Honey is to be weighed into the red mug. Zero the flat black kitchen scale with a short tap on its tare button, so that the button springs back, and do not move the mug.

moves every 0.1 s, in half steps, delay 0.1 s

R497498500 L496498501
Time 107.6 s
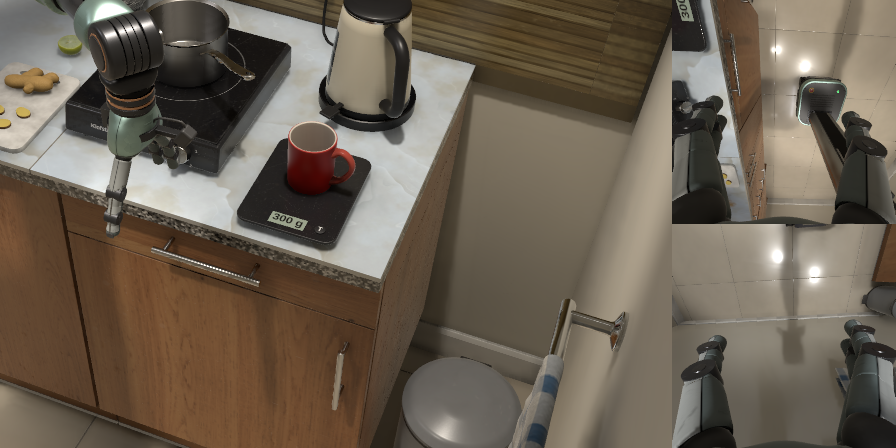C544 R470711321500600500534500594126t500425646i512574647m488574647e399680346 L450724489500600500466500406126t500575645i512426647m488426647e400672551

Lt500492504i500504502m500504502
Lt500462511i500514506m500514506
Lt500430507i500537510m500537510
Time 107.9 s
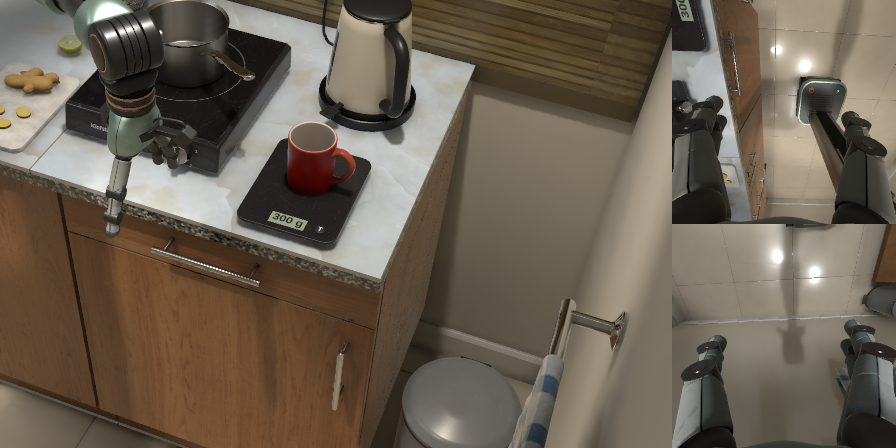C544 R470711321500600500534500594126t500425646i512574647m488574647e399679346 L450724489499600500466500406126t500574646i512427647m488427647e400672551

Lt500408489i500557507m500557507
Lt500421476i500546504m500546504
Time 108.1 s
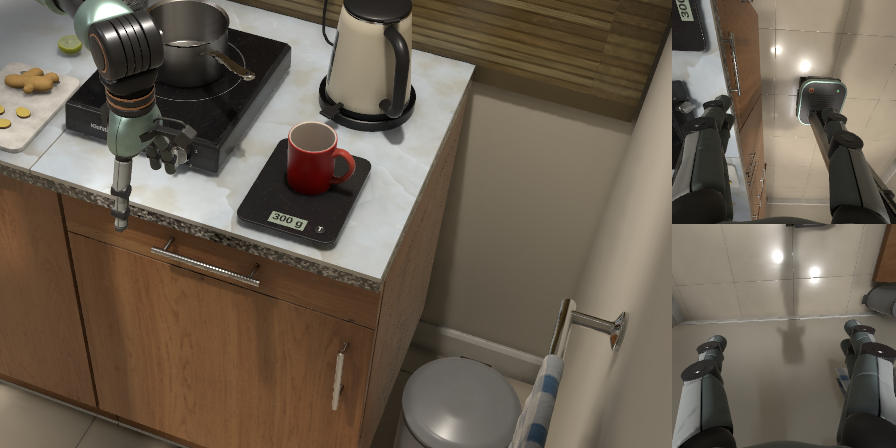C544 R470711321500600500534500594126t500425646i512574647m488574647e399679346 L450724489499600500466500406085t500541656i512439652m488439652e400672551

Li500527500m500527500
Li500510499m500510499
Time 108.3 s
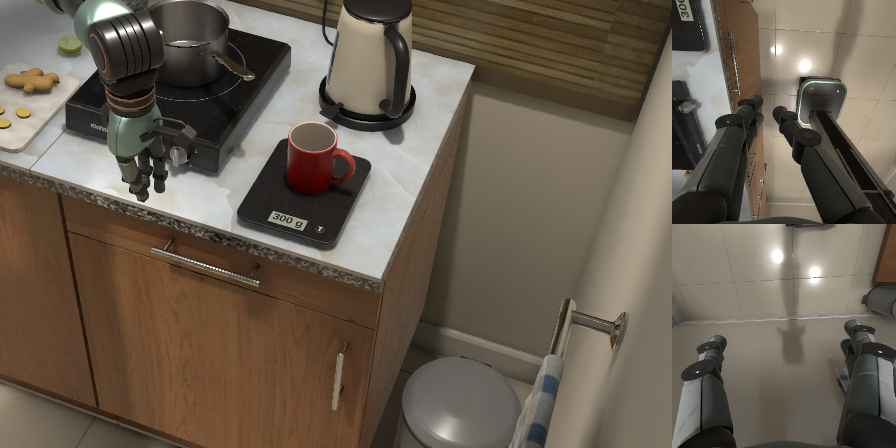C544 R470711321500600500534500594126t500425646i512574647m488574647e399679346 L450724489499600500466500406000t500484646i512475657m488475657e400672551

Li500509499m500509499
Lt500485490
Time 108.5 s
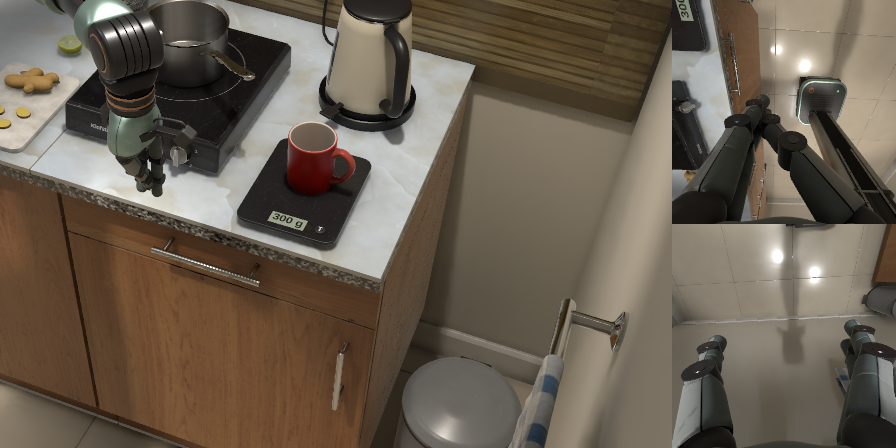C544 R470711321500600500534500594126t500425646i512574647m488574647e399679346 L450724489499600500466500406000t500478643i512475657m488475657e400672551

L500498503500498497500t500486490i500509500m500509500
L505502504501496494500t500486489
L515506506500494490500t500488490
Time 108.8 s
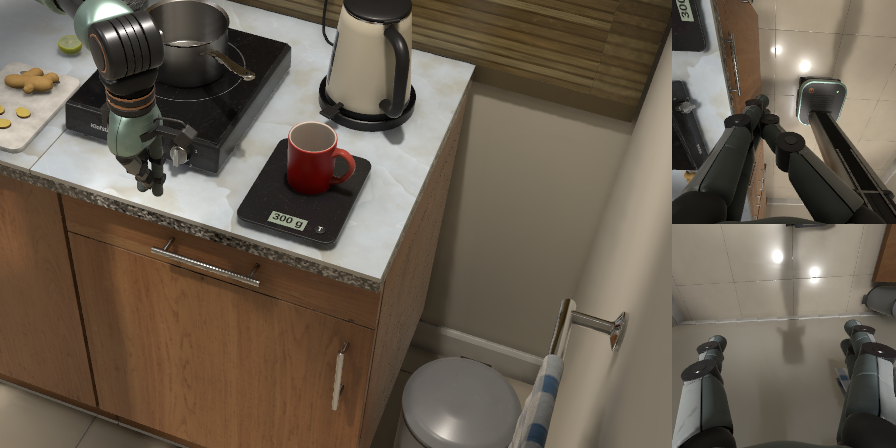C544 R470711321500600500534500594126t500425646i512574647m488574647e399679346 L451724489500600500467500406000t500477642i512474658m488474658e400671551

L523512507499490486500t500486488i500510499m500510499
R496498498 L534518512498484481500t500484487i500512499m500512499
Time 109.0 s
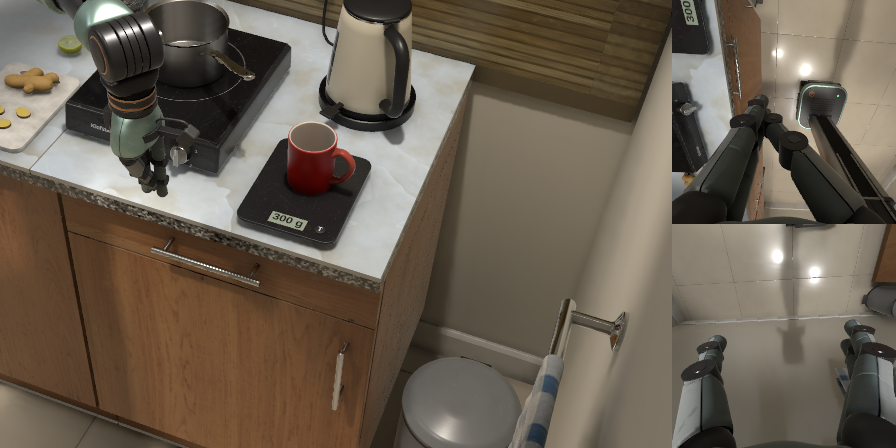C544 R470711321500600500534500594126t500425646i512574647m488574647e399679346 L453725490503600500469501405000t500478643i512474658m488474658e400671552

L547526515499478476500t500484487i500511499m500511499
L553528517499476473500i500510499m500510499
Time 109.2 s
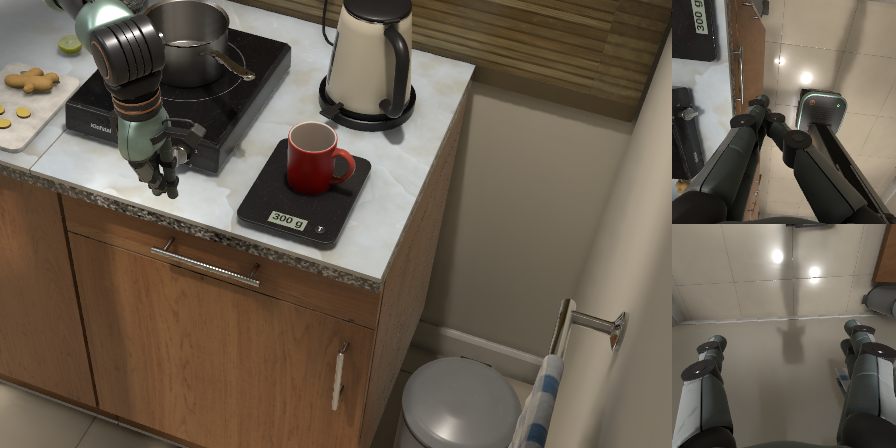C544 R470711321500600500534500594126t500425646i512574647m488574647e399679346 L458728491512599500476503403000t500479643i512475658m488475658e399671552

L557530515500476470500t500485487i500512499m500512499
L558530516499476468500i500512499m500512499
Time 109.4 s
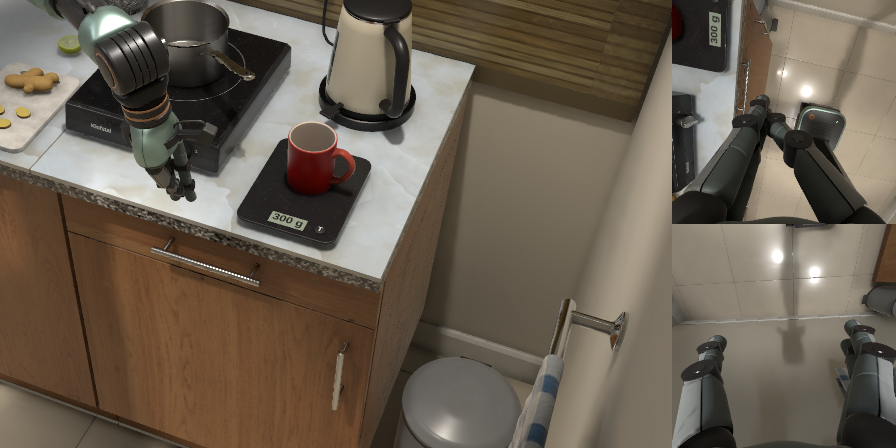C544 R470711321500600500534500594126t500425646i512574647m488574647e399679346 L463730493519598501484504401000t500480643i512475658m488475658e398674551

L558532516499476468500
L558530516500476470500t500484486
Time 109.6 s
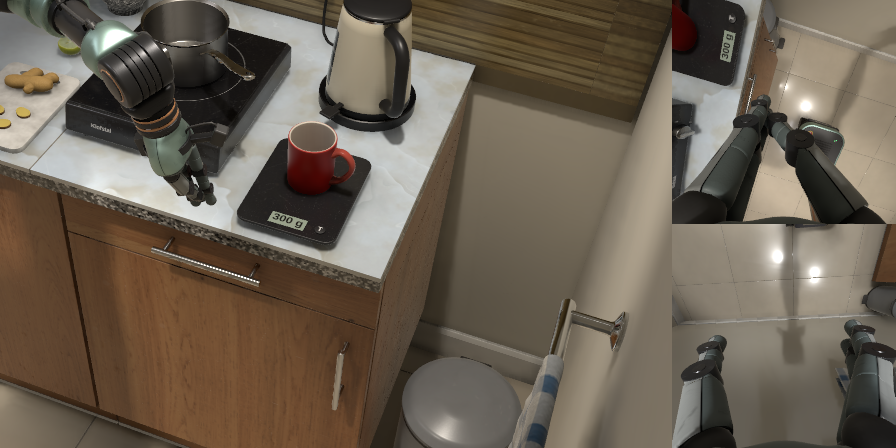C544 R470711321500600500534500594126t500425646i512574647m488574647e399679346 L470734495530595503493505400000t500480643i512477658m488477658e395680549

L558532513501476469500t500480482i500511499m500511499
L557530515501476469500t500483485i500510499m500510499
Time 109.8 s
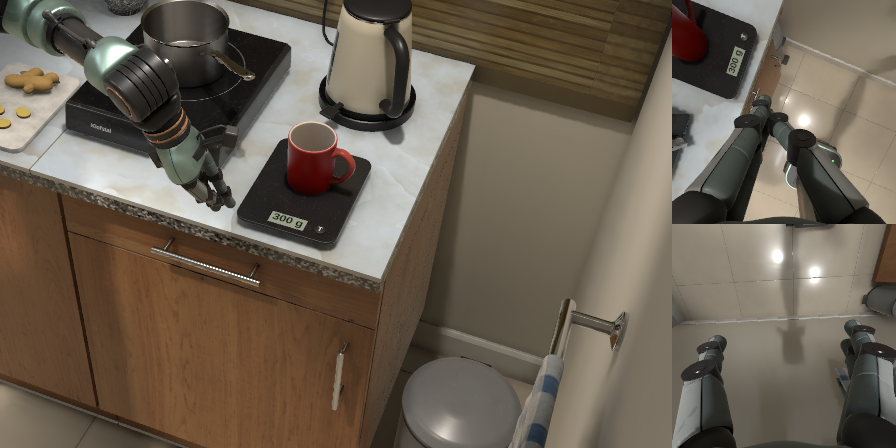C544 R470711321500600500534500594126t500425646i512574647m488574647e399679346 L477737497540592505502505400000t500481644i512477658m488477658e393688545

L555530513500476470500t500480482
L548524511499480473500t500484485
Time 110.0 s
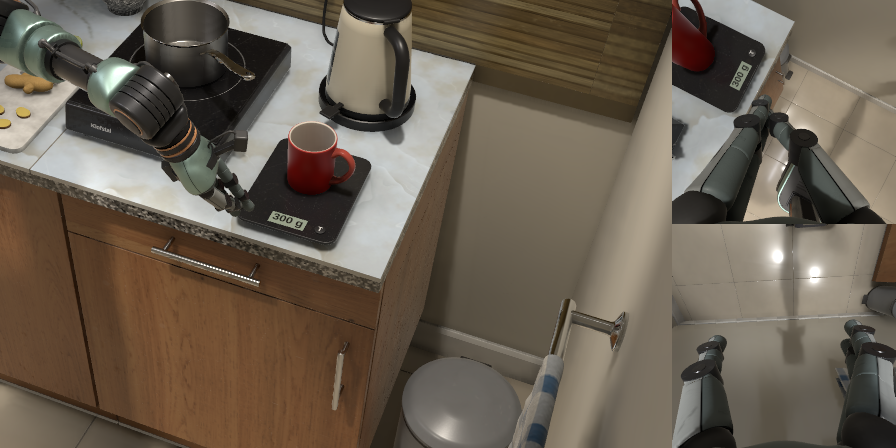C544 R470711321500600500534500594126t500425646i512574647m488574647e399679346 L484741498549587510512504401000t500481643i512477658m488477658e390696539

L540520510500484477500t500483484
L528514507499488483500t500481482i500509499m500509499
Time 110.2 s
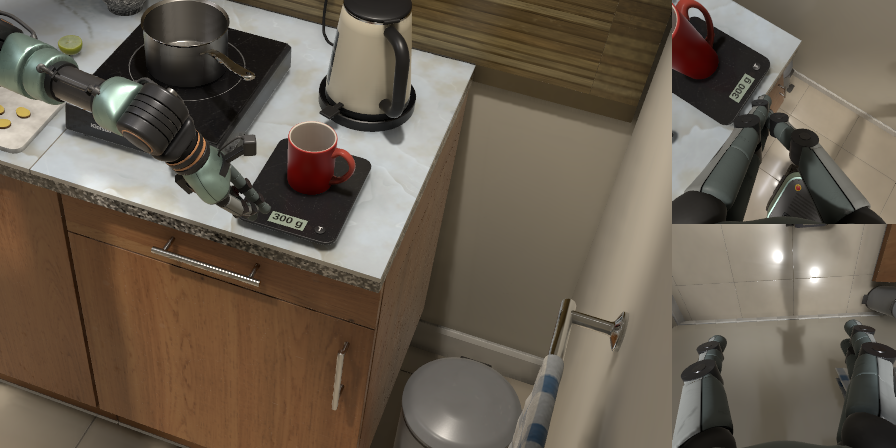C544 R470711320500600500534500594126t500425646i512574647m488574647e399679346 L489744500556582513520502402000t500481643i512477658m488477658e388702534

L515508503500492490500t500484485
L508502501501496494500
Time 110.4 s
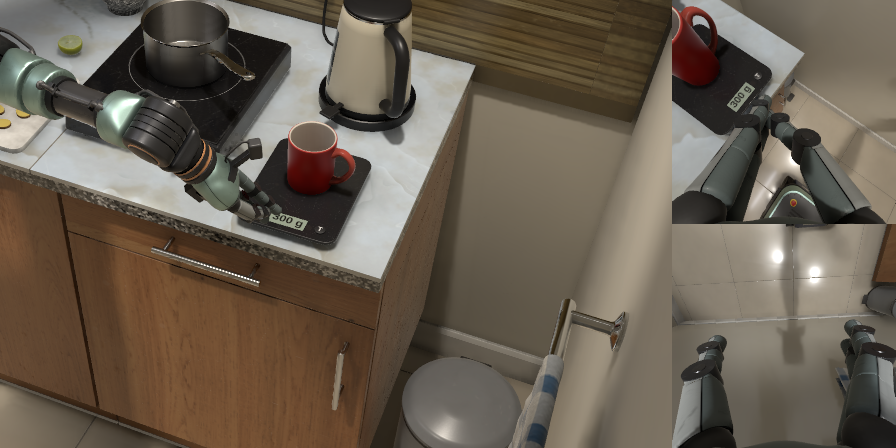C544 R470711320500600500534500594126t500425646i512574647m488574647e399679346 L493746501560578516525501403000t500481642i512478658m488478658e388705530

L503498500500498497500
L497498500t500484484i500508499m500508499
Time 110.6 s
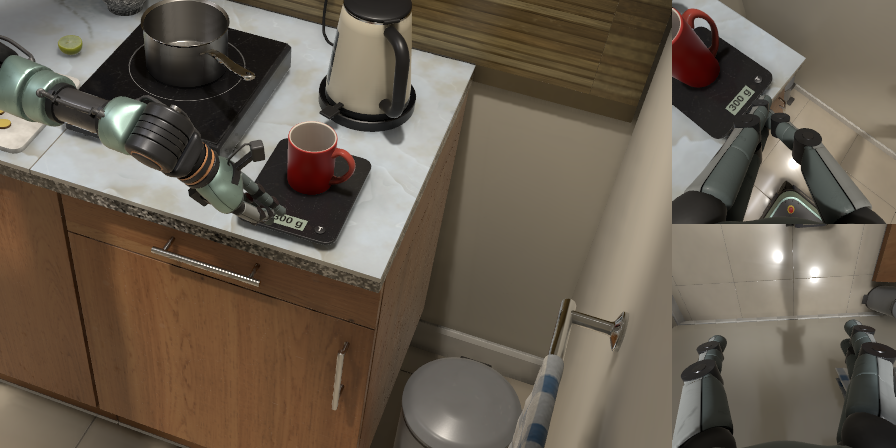C544 R470711321500600500534500594126t500425646i512574647m488574647e399679346 L494746501562577517526501403000t500482642i512478658m488478658e388706528

Lt500484485
hold
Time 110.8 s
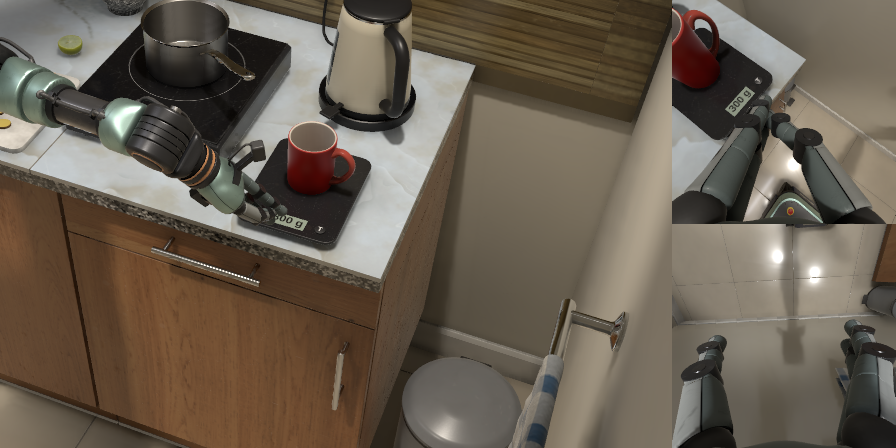C544 R470711320500600500534500594126t500425646i512574647m488574647e399679346 L495746501562576517527500404000t500482642i512478658m488478658e388706528

Lt500483484
Lt500484484
L496496501
Lt500483483
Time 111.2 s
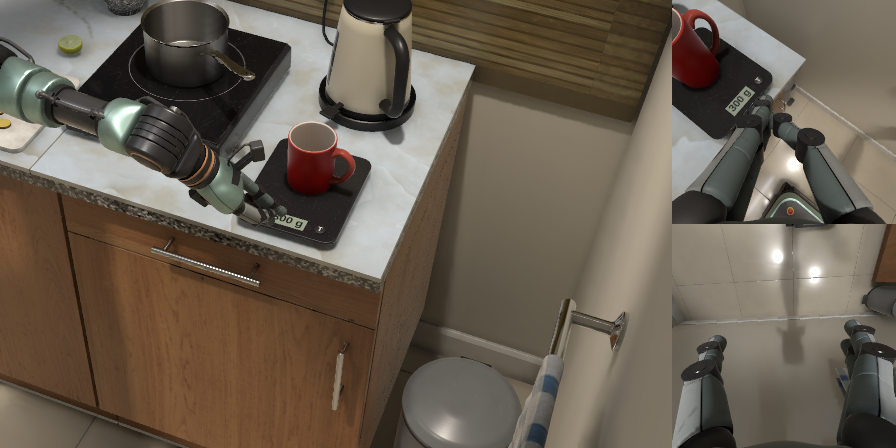C544 R470711321500600500534500594126t500425646i512574647m488574647e399679346 L494746501562576517527500404000t500483642i512479658m488479658e388706528

L496496498t500483484
Lt500481482
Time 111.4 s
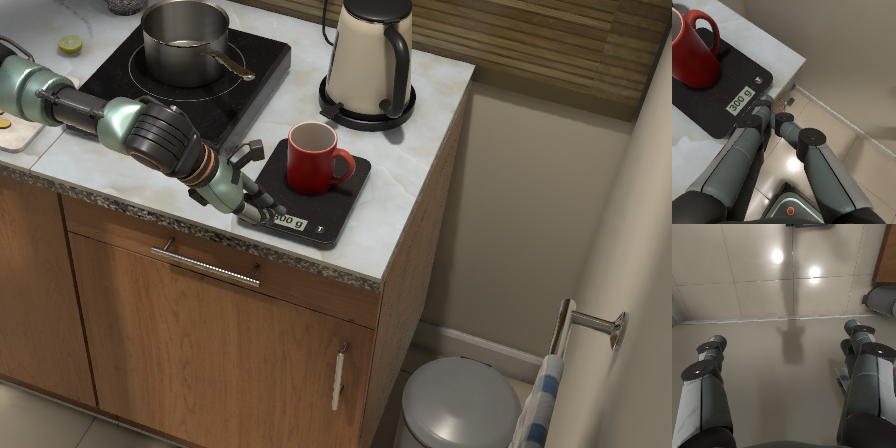C544 R470711321500600500534500594126t500425646i512574647m488574647e399679346 L494746501562576517527500404000t500484642i512480657m488480657e387706529

hold
L501498502
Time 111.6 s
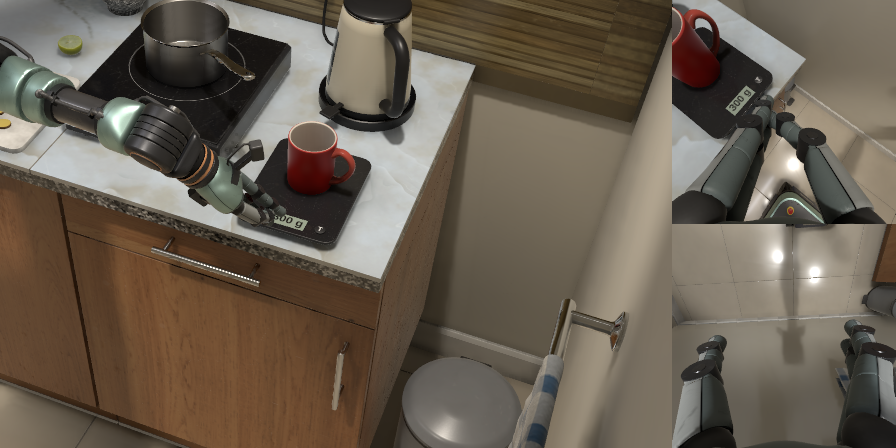C544 R470711321500600500534500594126t500425646i512574647m488574647e399679346 L494746501562576517527500404000t500484641i512480657m488480657e387706528

L514502512
L530506523t500480482
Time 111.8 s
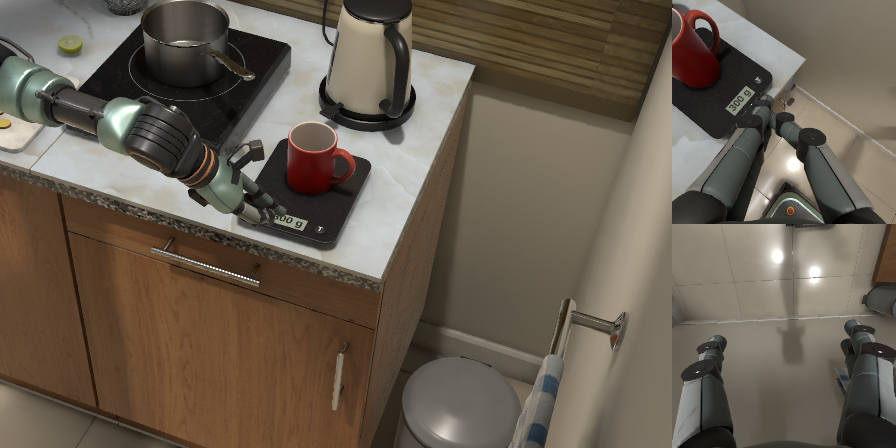C544 R470711320500600500534500594126t500425646i512574647m488574647e399679346 L494746501562576517527500404000t500484641i512480657m488480657e388706528

L547512535t500481482
L559518541t500483483
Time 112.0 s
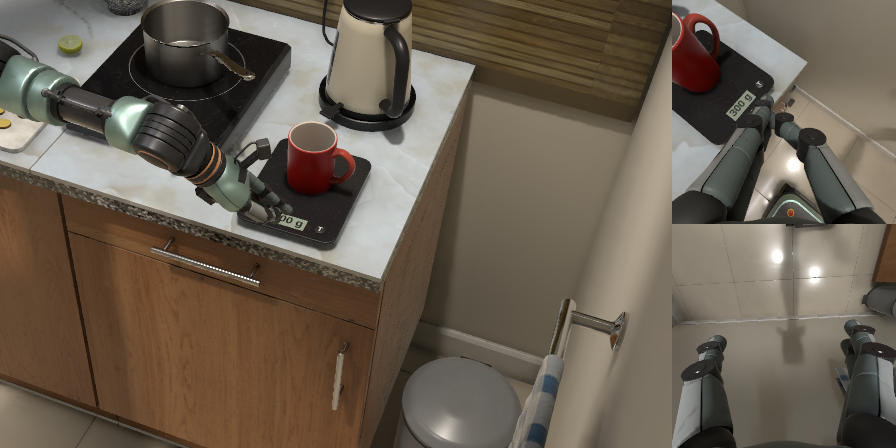C544 R469711320500600500534500594126t500425646i512574647m488574647e399679346 L498747503562576517527500404000t500484641i512480657m488480657e390706528

L560526542499500498500t500482483
L555534539t500481483
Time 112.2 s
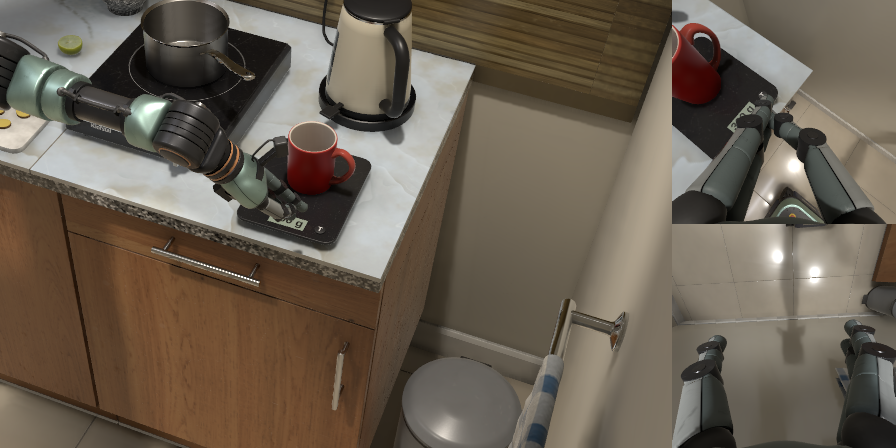C544 R470711321500600500534500594126t500425646i512574647m488574647e399679346 L506750509562577517527500404000t500484641i512480657m488480657e396705526

L539538528t500481483
L522538516
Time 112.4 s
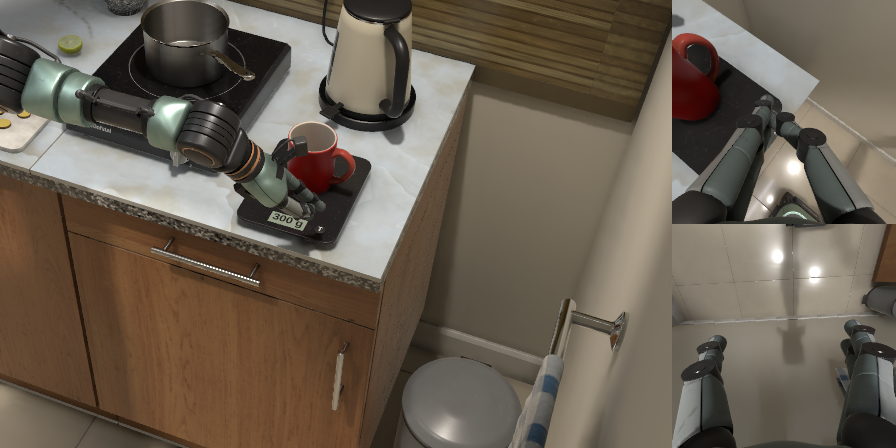C544 R470711321500600500534500594126t500425646i512574647m488574647e399679346 L510753512562576517527500404000t500484641i512480657m488480657e397705525

L508530507
L498522501t500480481
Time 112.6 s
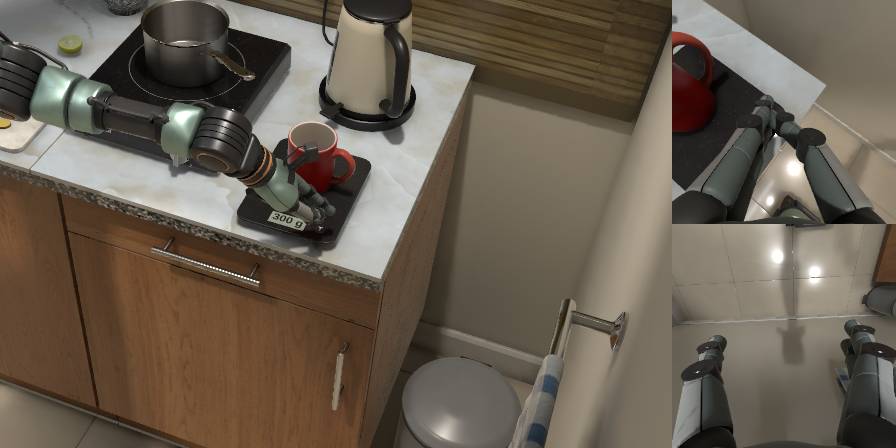C544 R470711321500600500534500594126t500425646i512574647m488574647e399679346 L514758514562576517527499404000t500484641i512480657m488480657e399706522

L497520500
L497520500t500483484
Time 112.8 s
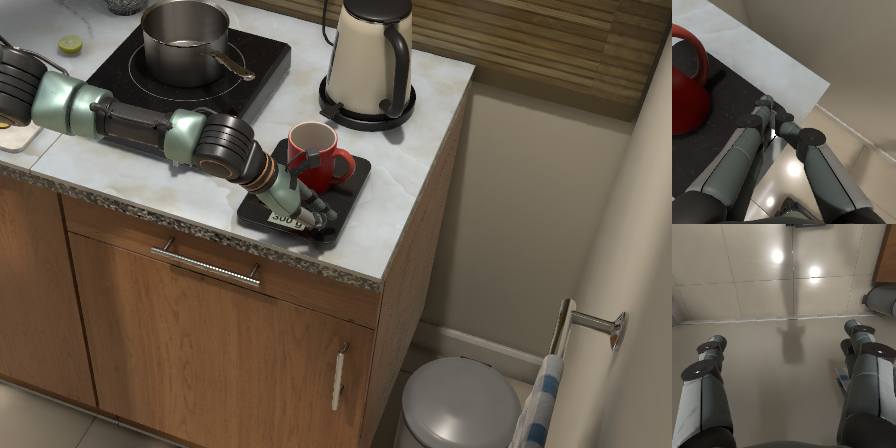C544 R470711321500600500534500594126t500425646i512574647m488574647e399680346 L514761514562576517527499404000t500483641i512480657m488480657e399707521

L497510500t500482483
L494504499t500483484
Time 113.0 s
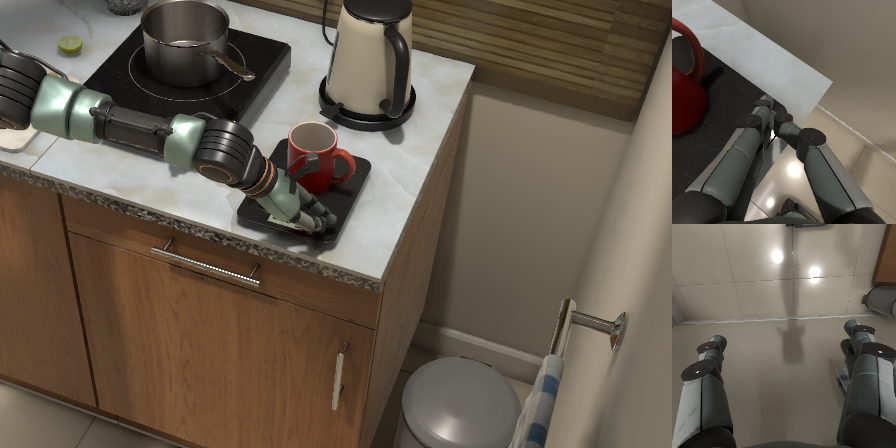C544 R469711320500600500534500594126t500425646i512574647m488574647e399679346 L514762514563576517526500404000t500483641i512480658m488479658e400708520

L497488500m500508499
L494470499m500509499
